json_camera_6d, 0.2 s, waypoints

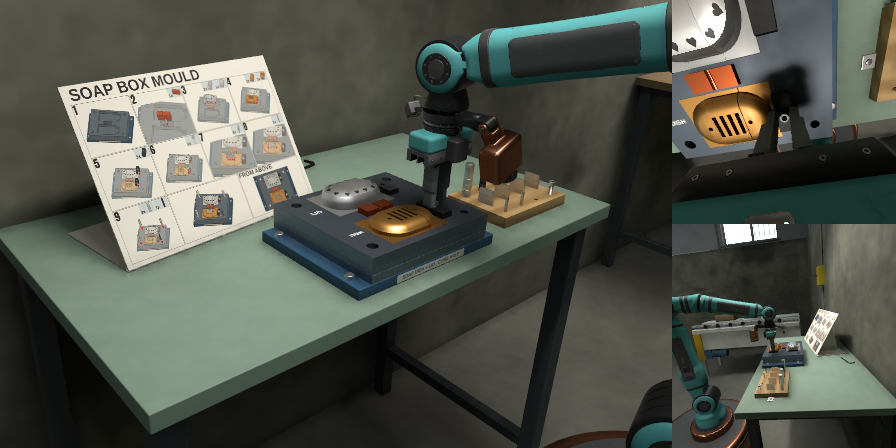R 167 -44 1108, -4 90 43, 74 -26 62, 17. Camera 1332, 3 -91 -42
{"arm": {"position": [0.167, -0.044, 1.108], "rotation": [-0.670, -0.340, 0.661, 0.742, -0.260, 0.618], "gripper": 0.017}}

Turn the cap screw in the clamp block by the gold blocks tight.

{"arm": {"position": [0.167, -0.044, 1.107], "rotation": [-0.669, -0.339, 0.662, 0.742, -0.258, 0.618], "gripper": 0.002}}
